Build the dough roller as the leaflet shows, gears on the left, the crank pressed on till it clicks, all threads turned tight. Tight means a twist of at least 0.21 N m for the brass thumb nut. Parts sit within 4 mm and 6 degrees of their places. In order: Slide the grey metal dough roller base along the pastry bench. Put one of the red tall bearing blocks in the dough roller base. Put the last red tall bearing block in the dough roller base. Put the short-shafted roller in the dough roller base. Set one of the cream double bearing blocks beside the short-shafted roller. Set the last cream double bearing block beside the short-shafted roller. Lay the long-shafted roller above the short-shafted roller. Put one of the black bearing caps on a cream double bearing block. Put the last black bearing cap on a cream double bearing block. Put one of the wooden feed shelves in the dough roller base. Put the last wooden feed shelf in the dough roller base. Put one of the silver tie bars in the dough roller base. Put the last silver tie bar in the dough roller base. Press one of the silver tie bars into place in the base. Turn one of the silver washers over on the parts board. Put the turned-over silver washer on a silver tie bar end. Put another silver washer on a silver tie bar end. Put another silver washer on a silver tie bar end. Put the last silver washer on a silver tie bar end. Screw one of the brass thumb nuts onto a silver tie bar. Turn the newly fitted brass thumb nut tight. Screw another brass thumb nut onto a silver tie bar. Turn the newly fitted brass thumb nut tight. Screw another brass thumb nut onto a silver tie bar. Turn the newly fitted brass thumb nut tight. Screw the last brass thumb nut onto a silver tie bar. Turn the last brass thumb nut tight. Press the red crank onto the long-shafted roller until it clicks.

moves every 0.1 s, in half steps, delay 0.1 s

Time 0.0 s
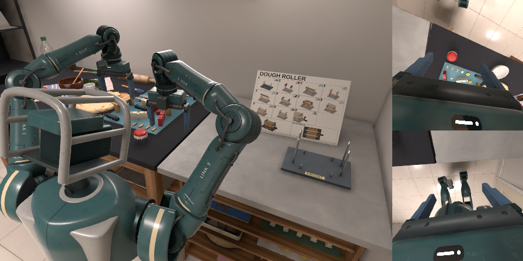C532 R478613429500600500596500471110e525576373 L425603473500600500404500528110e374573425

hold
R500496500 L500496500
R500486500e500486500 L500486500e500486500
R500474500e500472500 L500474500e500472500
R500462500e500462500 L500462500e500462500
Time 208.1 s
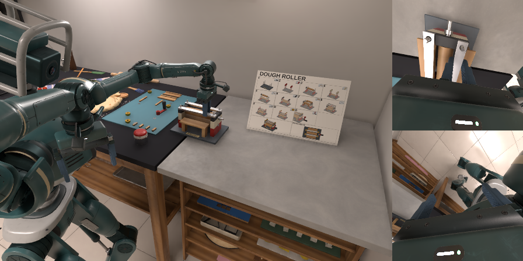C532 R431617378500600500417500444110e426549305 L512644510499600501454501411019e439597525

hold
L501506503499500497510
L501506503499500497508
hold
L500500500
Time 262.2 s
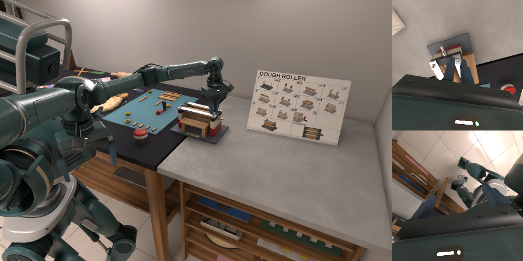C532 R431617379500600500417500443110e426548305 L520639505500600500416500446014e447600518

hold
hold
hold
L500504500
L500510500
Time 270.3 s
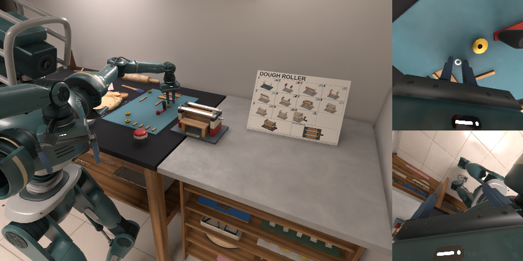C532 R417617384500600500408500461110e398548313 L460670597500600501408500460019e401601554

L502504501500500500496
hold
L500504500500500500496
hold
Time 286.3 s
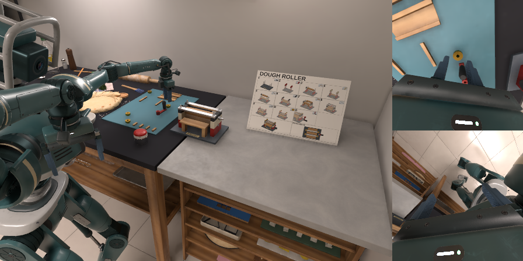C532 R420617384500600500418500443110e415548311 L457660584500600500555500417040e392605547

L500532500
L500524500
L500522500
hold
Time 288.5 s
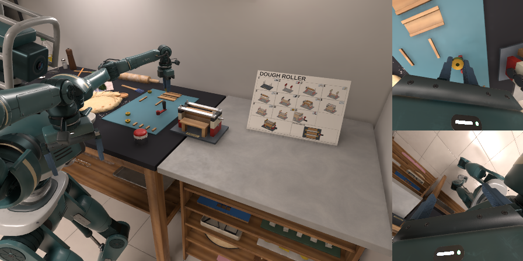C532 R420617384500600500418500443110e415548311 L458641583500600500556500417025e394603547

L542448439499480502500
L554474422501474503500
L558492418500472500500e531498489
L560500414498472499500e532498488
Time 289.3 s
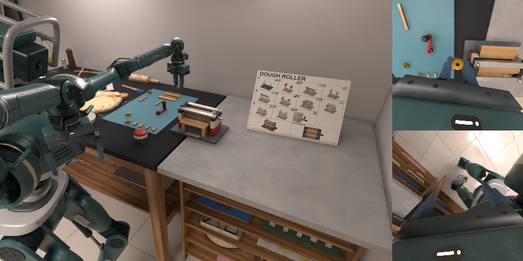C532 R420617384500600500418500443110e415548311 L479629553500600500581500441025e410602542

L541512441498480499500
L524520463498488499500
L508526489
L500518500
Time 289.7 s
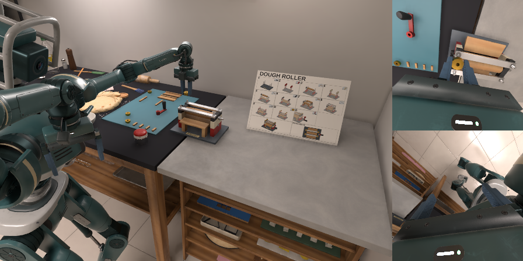C532 R420617384500600500418500443110e415548311 L488632540500600500589500454025e417603538

hold
hold
L500508500
L502518501
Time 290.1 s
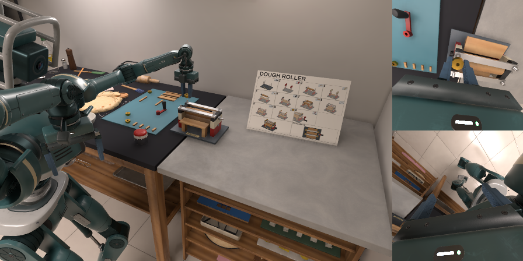C532 R420617384500600500418500443110e415548311 L488634540500600500589500454025e417604539

L502518501503500499500
L500514500
L500512500
L500510500
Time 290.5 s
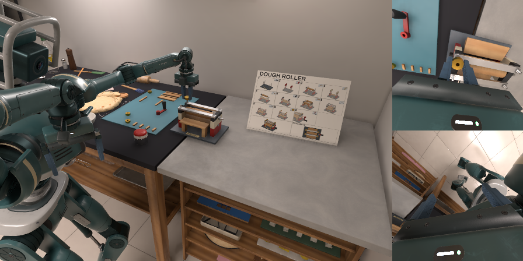C532 R420617384500600500418500443110e415548311 L488637540501600501589500454025e416605539

L500506500
hold
hold
L500504500
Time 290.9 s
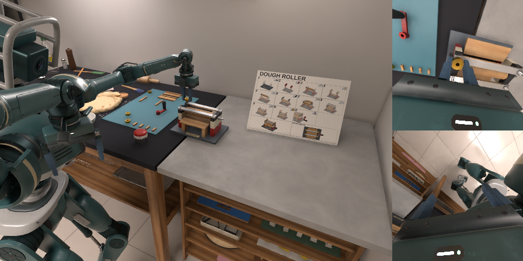C532 R420617384500600500418500443110e415548311 L488639540501600501589500454025e416605539

L500506500500508500500
L500506500499544502500
L498504499499584502500
L498504499501604503500
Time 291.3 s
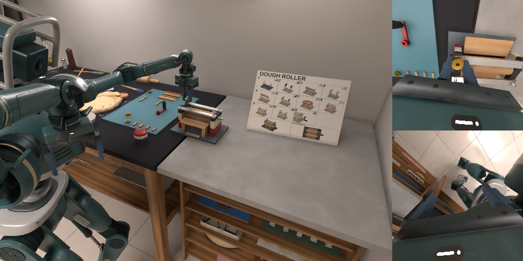C532 R420617384500600500418500443110e415548311 L488639540501600501577500436025e416605539

L498504499501610503500
L498504499501608503500
L498504499501608503500
L498504499501608503500
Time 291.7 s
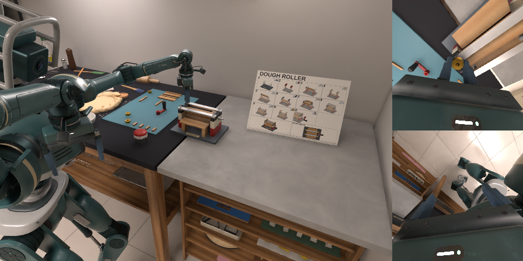C532 R420617384500600500418500443110e415548311 L488639540501600500508500400025e416605539

L498504499502608501500
L498504499502610501500
L498504499502608501500
L498504499502610501500
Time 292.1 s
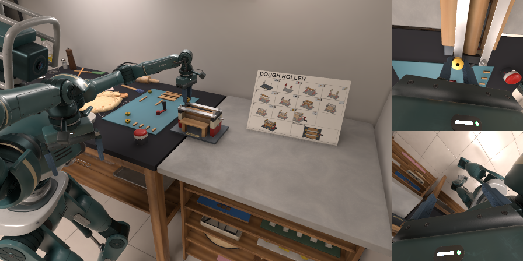C532 R420617384500600500418500443110e415548311 L488640540501600500434501425025e415605539

L498504499504608502500
L498504499504610502500
L498504499502610501500e496494503
L498504499501606503500
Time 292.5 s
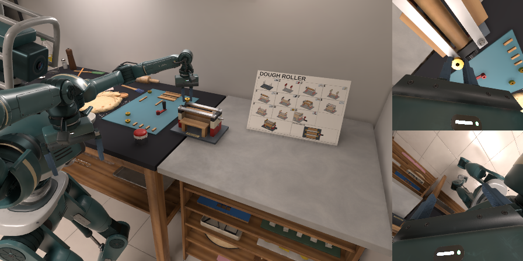C532 R420617384500600500418500443110e415548311 L488640540501600501400501496025e415605539

L498504499501606503500
L498504499502610501500
L498504499502608501500
L498504499501610503500
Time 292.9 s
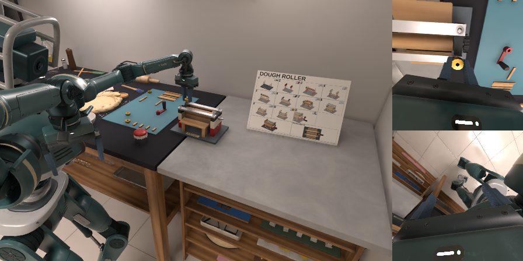C532 R420617384500600500418500443110e415548311 L488640540501600500427501568025e415604540

L498504499501600503500
L498504499502564501500
hold
hold
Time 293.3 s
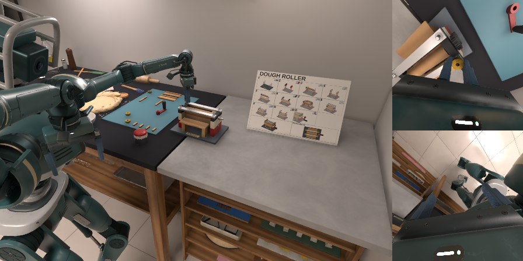C532 R420617384500600500418500443110e415548311 L488640540501600500475500597025e415604540

hold
L498504499501502503511
hold
L498504499502500501500
hold
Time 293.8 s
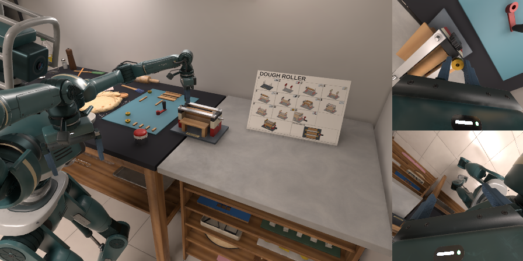C532 R420617384500600500418500443110e415548311 L488640540500600500477500597034e415604539

L500500500500476500500
L500500500500432500500
L500500500500402500500
L500500500500392500500
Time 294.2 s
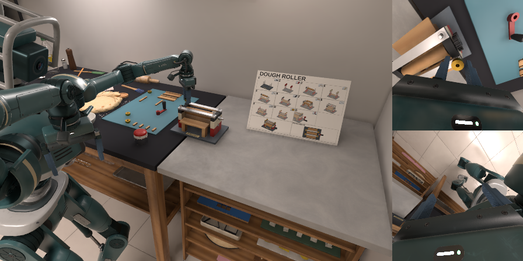C532 R420617384500600500418500443110e415548311 L488640540500600501456499590036e415604539

L500500500498392499500
L500500500499392497500
L500498500500392500500e497496501
L500498500500390500500
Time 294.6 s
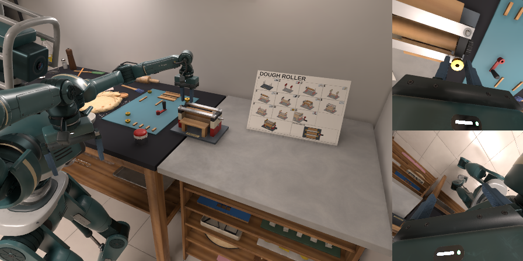C532 R420617384500600500418500443110e415548311 L488640540500600501405500530036e415605539

L500500500498390499500
L500502500498392499500
L500500500501392498500
L500500500501392498500
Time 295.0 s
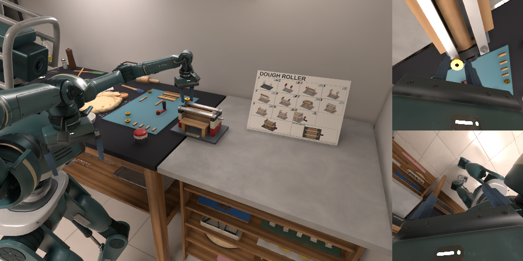C532 R420617384500600500418500443110e415548311 L488640540500600500413500451036e415604539

L500500500498392499500
L500500500498392499500
L500500500500392500500
L500500500500392500500
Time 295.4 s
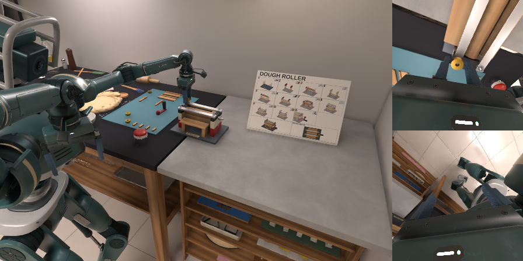C532 R420617384500600500418500443110e415548311 L488640540501600500475501403036e415605539

L500498500500392500500
L500498500498394499500
L500500500499392497500e496496503
L500502500500390500500
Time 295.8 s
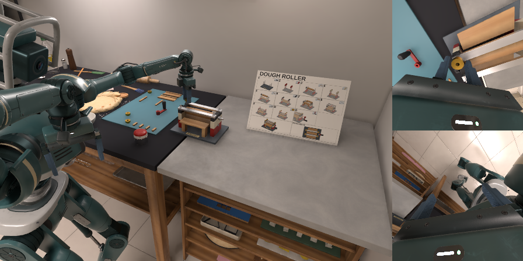C532 R420617384500600500418500443110e415548311 L488640540500600501553500415036e416606539

L500500500500394500500
L500500500500394500500
L500500500498390499500
L500500500498390499500
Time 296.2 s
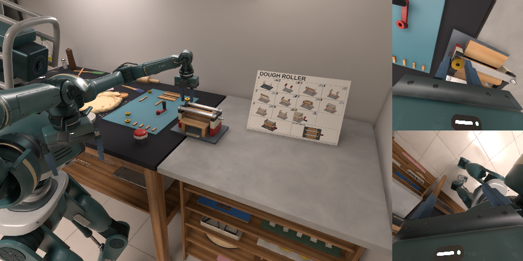C532 R420617384500600500418500443110e415547311 L488640540500600501598500480036e416606539

L500500500500394500500
L500500500500392500500
L500500500500392500500
L500500500500392500500
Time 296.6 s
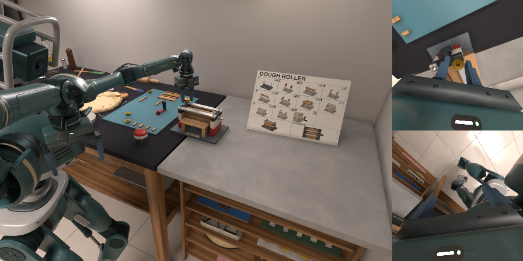C532 R420617384500600500418500443110e415547311 L488640540500600501582499557036e416606539

L500500500500414500500
L500500500500460500500
hold
hold
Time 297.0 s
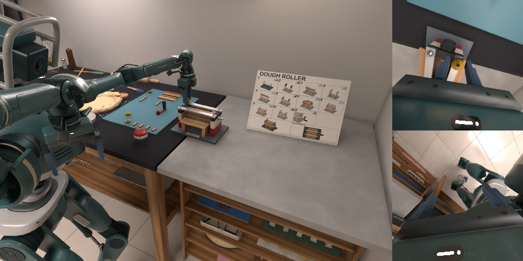C532 R420617384500600500418500443110e415547311 L488640540500600501537499593036e417607539

L501500498498500499464
hold
hold
L498500499
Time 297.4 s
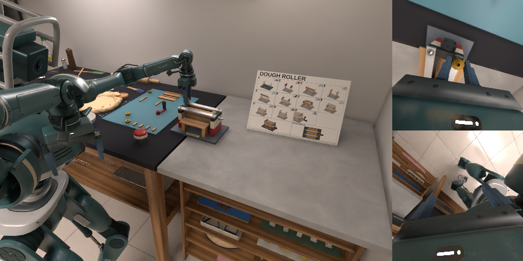C532 R420617384500600500418500443110e415547311 L488640540500600500536500593027e416607539

L498500499500508500500
L498500499502546501500
L498500499502586501500
L501500498500604500500
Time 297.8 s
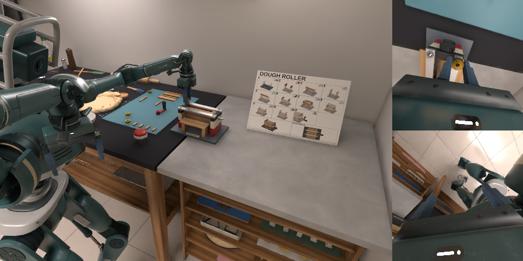C532 R420617384500600500418500443110e415547311 L488640540500600501549499587025e416607539

L499500497502608501500
L499500497502608501500
L499500497502610501500
L499500497502610501500
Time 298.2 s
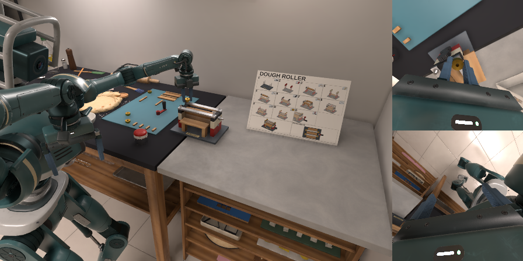C532 R420617384500600500418500443110e415547311 L488640540500600501596499527025e416607539

L499500497502610501500e496492503
L499500497501610503500
L499500497501610503500
L497500496502610501500
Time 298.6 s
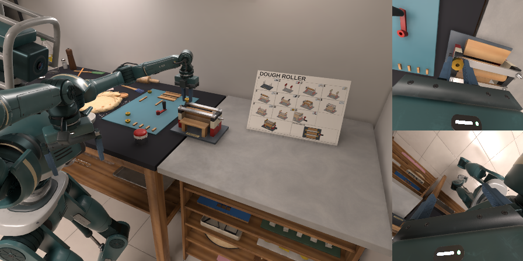C532 R420617384500600500418500443110e415548311 L488640540501600501586500449025e416605539

L496500498502610501500
L496500498501608503500
L496500498501610503500
L496500498501610503500
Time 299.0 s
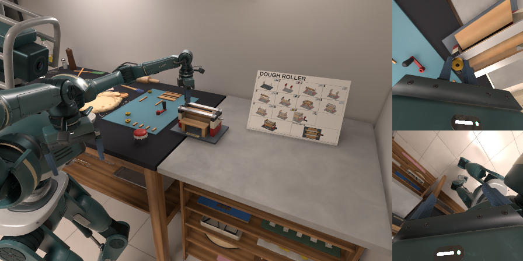C532 R420617384500600500418500443110e415548311 L488640540501600501522500402025e415605539

L496500498502608501500
L498500499504610502500
L498500499504610502500
L498500499502610501500
